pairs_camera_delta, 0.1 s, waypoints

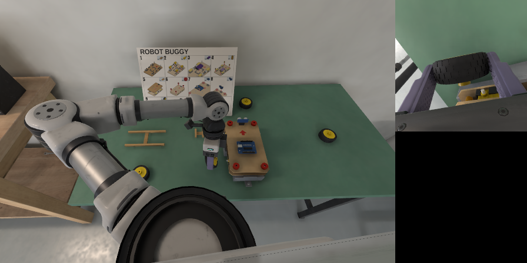R 51 99 617, 2 76 65, 19 -64 74, 63. Base. Head -7 54. Camera 632, 0 -58 -81

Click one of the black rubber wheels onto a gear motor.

position x=+21 y=+1 z=+3 rotation rx=+10.3 ry=-18.1 rz=+6.6 grip=-9 | base forward=+0 left=+0 turn_left=+0.0 | head pan=+0.3 tilt=-0.2
